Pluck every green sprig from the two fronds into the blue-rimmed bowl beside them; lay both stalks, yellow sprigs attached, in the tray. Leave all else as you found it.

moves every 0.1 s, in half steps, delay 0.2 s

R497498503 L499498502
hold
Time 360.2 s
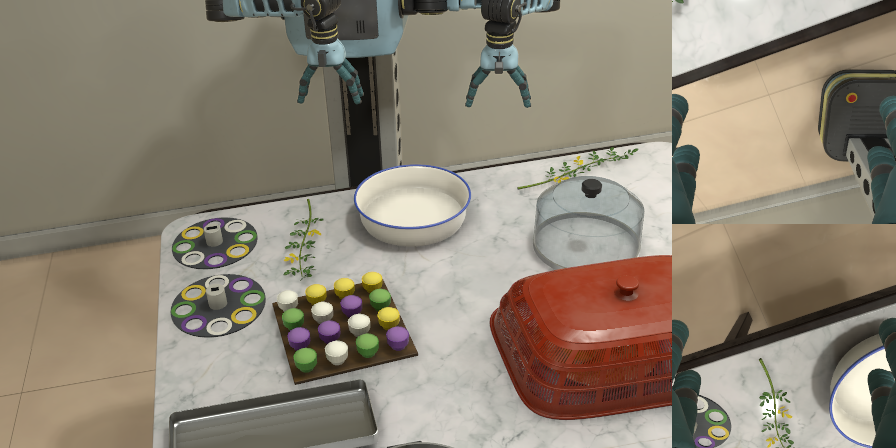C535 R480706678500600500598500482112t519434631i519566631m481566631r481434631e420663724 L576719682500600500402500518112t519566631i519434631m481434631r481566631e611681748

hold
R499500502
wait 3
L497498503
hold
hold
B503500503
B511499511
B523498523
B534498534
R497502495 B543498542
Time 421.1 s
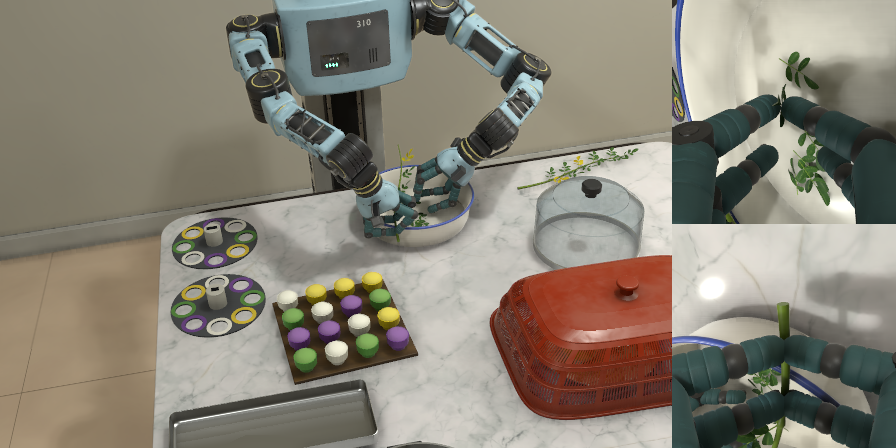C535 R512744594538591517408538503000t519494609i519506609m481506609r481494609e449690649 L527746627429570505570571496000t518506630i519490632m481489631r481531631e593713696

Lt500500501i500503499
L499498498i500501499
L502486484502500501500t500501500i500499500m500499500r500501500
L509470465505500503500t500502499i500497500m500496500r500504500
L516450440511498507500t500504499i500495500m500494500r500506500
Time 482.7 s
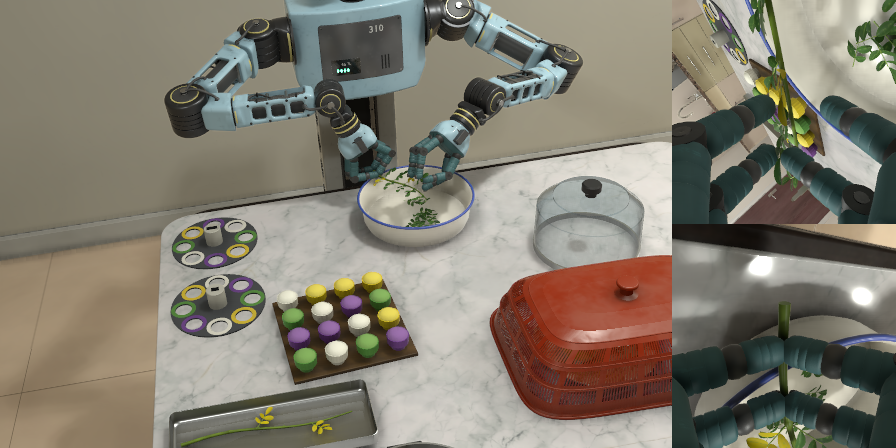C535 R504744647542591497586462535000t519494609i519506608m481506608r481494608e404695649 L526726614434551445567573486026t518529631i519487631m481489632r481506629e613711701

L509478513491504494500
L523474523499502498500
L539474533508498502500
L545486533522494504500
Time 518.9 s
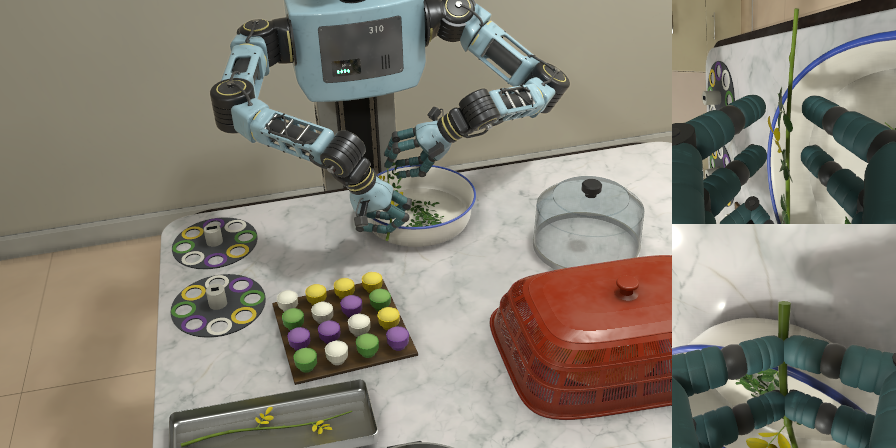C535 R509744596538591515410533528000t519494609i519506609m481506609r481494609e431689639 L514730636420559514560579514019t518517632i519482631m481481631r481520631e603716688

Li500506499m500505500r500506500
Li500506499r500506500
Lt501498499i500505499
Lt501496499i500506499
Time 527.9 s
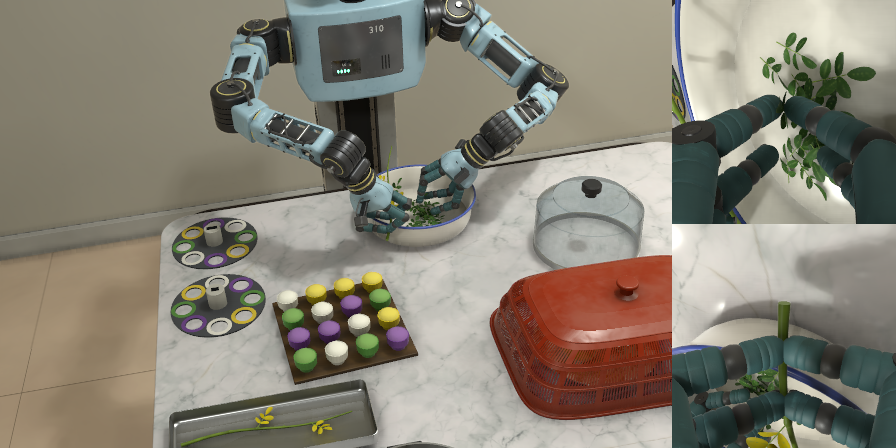C535 R509744596538591515410533528000t519494609i519506609m481506609r481494609e431689639 L528746624429570507570571493000t518508631i519491632m481489631r481531631e602717688

hold
hold
hold
hold
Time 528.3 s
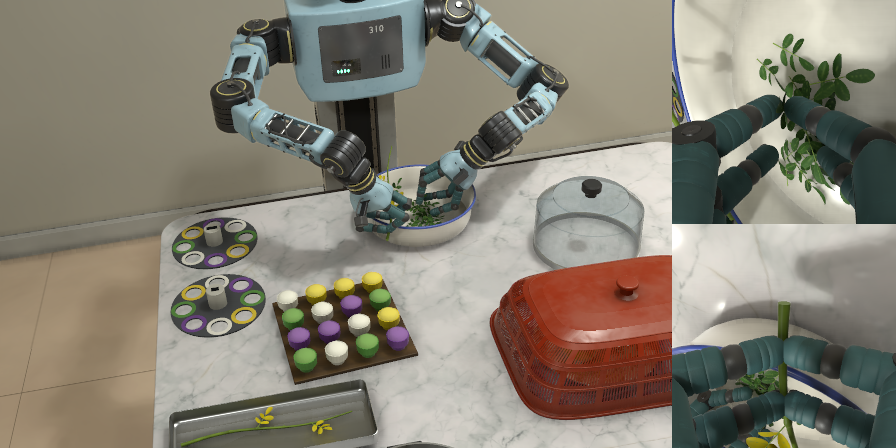C535 R509744596538591515410533528000t519494609i519506609m481506609r481494609e431689639 L528746624430571507570571493000t518508631i519491632m481489631r481531631e602717688

Lt501500500i500502499
L501496498t501500500i500501500
R501502502 L504482485502500501500t500501500i500499500m500499500r500501500
L509462467505498503500t499503500i500497500m500496500r500504500
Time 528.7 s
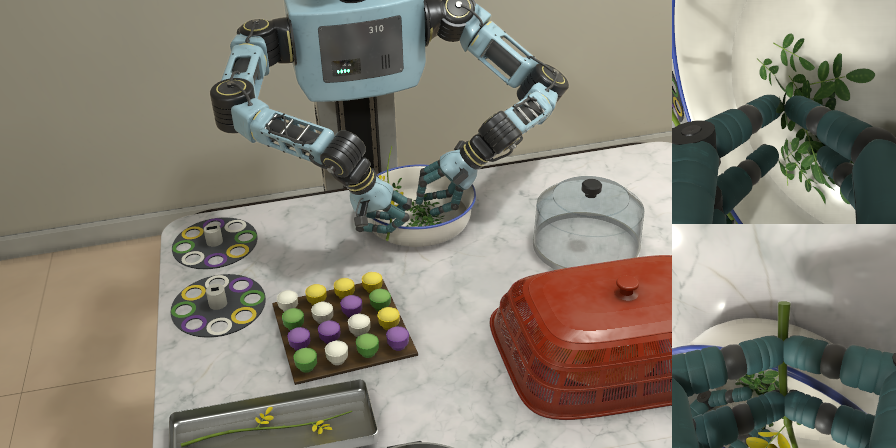C535 R509744596538591515410533528000t519494609i519506609m481506609r481494609e431689639 L528746624430571507570571493001t519509631i519491632m481489631r481531631e602717688

L507434448509494506500t499506500i500494500m500493500r500506500
L499416440513488512500t500510500i500490499m500493500r500503500
R499502504 L472416456519484515500t500507500i500492499r500498500
L445436479521482516500r500494500
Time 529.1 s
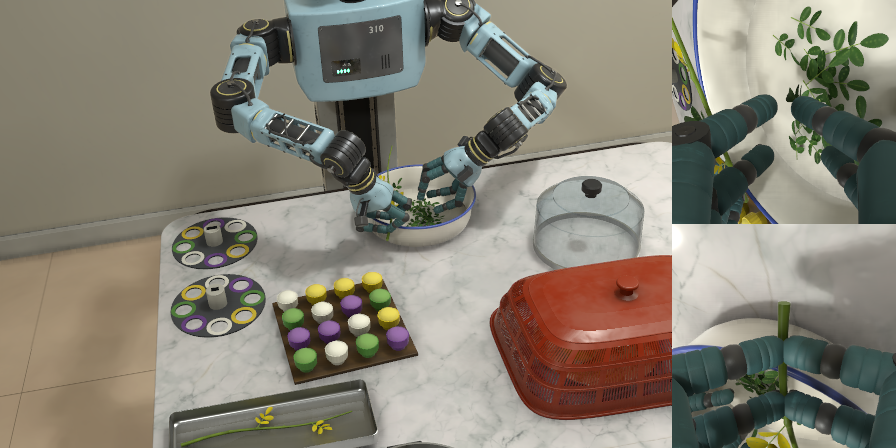C535 R509744596538591515410533528000t519494609i519506608m481506609r481494609e431689639 L530737616427568508568573499013t518515631i519485632m481483631r481535631e598714682

L430476498515486512500r500491500
L431510504508490508500r500490500
L445526506r500489500e483514495
L461524506
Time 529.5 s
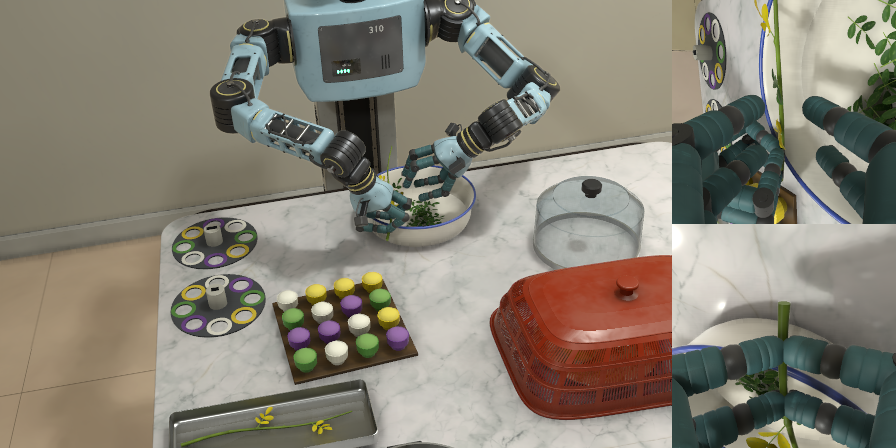C535 R509744596538591515410533528000t519494609i519506608m481506609r481494609e431689639 L521729614422562508562577511022t518519631i519480631m481481631r481528631e595713678

L480514505i500501500
hold
hold
L499500502
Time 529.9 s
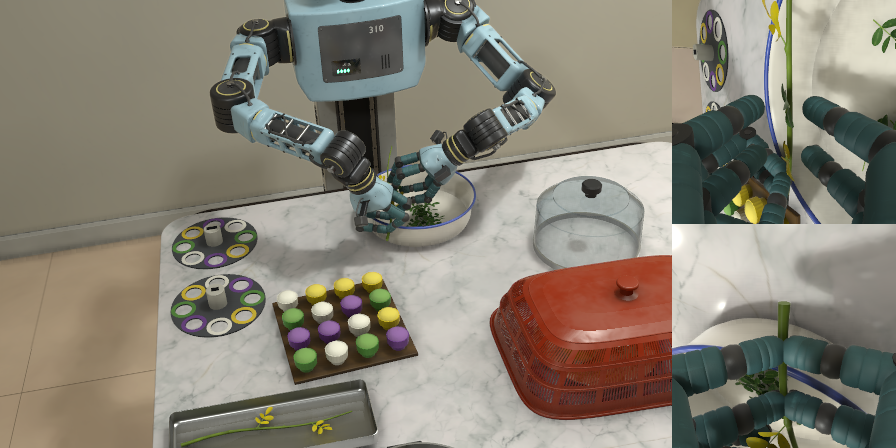C535 R509744596538591515410533528000t519494609i519506608m481506609r481494609e431689639 L514733614421561507561578513022t518519631i519481631m481481631r481519631e592715677

hold
Lt500493500i500504501m500505500r500505500
Lt500493501m500504501
Lt500493500i500504500m500504500r500506500
Lt501494500i500506500m500505500r500506500
Li500506499m500506499r500506500
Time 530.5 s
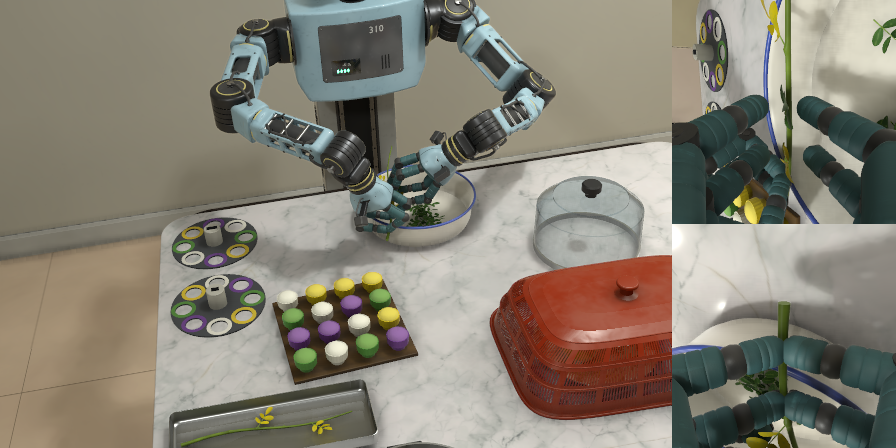C535 R509744596538591515410533528000t519494609i519506608m481506609r481494609e431689639 L514733614421561507561578513014t518514631i519484632m481484632r481522631e592715677

Li500506499r500506500
Lt500498499i500506499r500506500
Lt499497498i500504499
Li500504499
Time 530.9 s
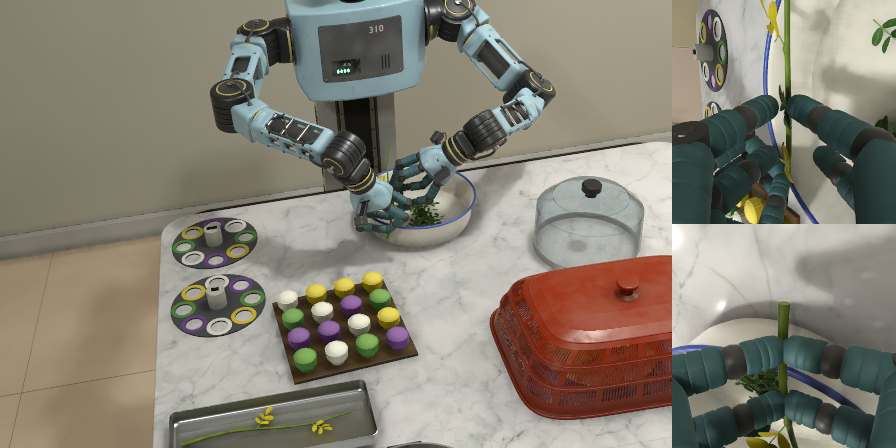C535 R509744596538591515410533528000t519494609i519506608m481506609r481494609e431689639 L514733614421561507561578513003t519509632i519490631m481489631r481529631e592715677

Lt499496498i500506498
Li500508497
Lt500496498i500508496
Lt501496499
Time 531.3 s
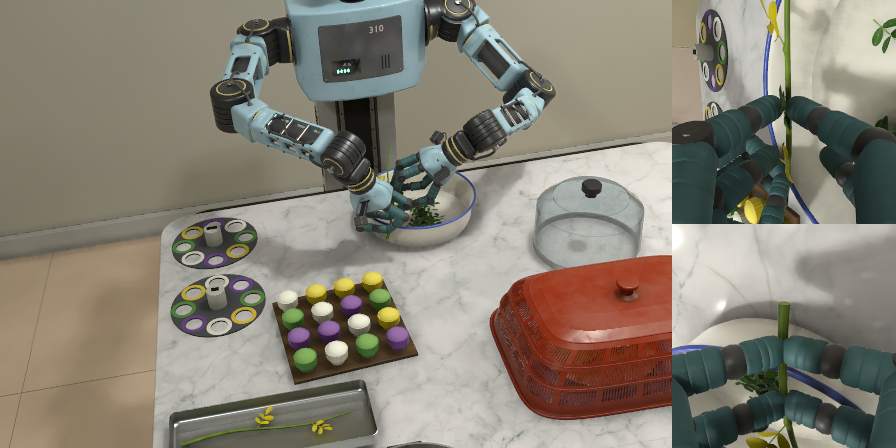C535 R509744596538591515410533528000t519494609i519506608m481506609r481494609e431689639 L514733614421561507561578513000t518508631i519492631m481490631r481533631e592715677

Lt502495499i500508496
L499498502502500499500
L498496499513494499500
L498494499527488499500
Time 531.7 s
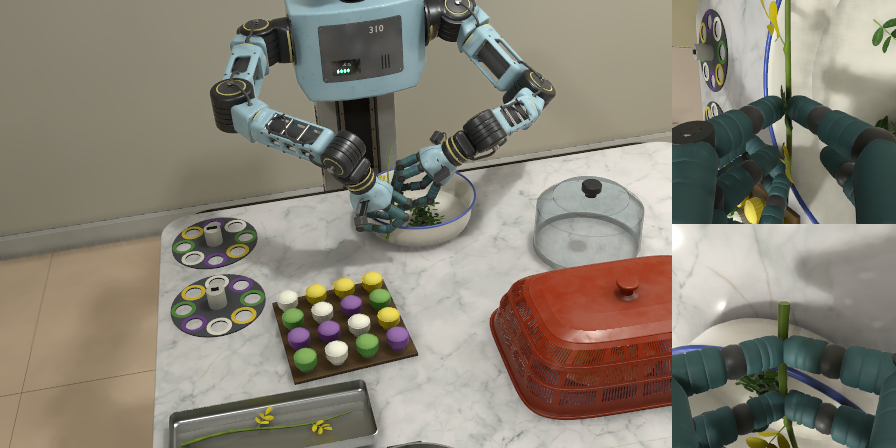C535 R509744596538591515410533528000t519494609i519506608m481506609r481494609e431689639 L514733614421561507561578513000t519509631i519493630m481490631r481533631e592715677

L497494497537484499500
L497494497544482499500
L497494497546480498500
L496492499544480497500
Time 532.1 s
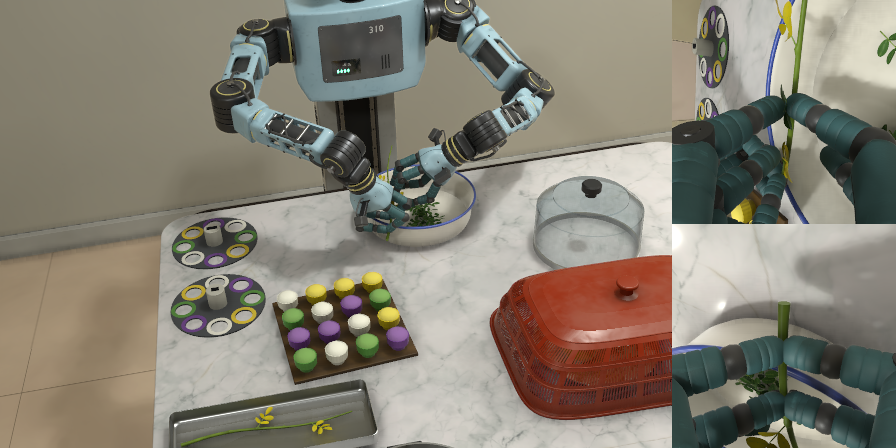C535 R509744596538591515410533528000t519494609i519506608m481506609r481494609e431689639 L514733614421560512560574529000t520508632i519493630m481490631r481533631e590714675

L496490499533486498500
L501484498521492499500
L515478498510496501500
L533472498502498499500
